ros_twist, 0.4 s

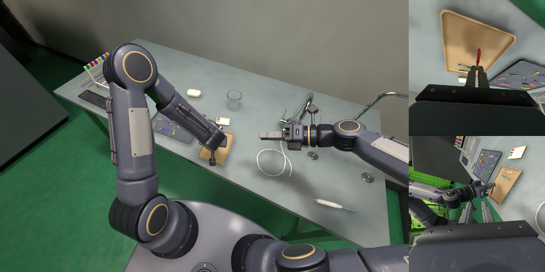R 419 -61 237, 0 89 -45, 46 -40 -79, 22. L 454 125 55, 49 11 -87, -21 98 0, 6. Camera 41 23 715, 54 19 -82, 33 -94 0

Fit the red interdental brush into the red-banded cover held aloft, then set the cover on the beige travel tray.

right_twist: {linear: {x: 0.000, y: 0.000, z: 0.000}, angular: {x: 0.00, y: 0.00, z: 0.00}}
right_gripper: {position: 0.022}
left_twist: {linear: {x: 0.018, y: 0.006, z: -0.053}, angular: {x: 0.00, y: 0.00, z: 0.00}}
left_gripper: {position: 0.005}
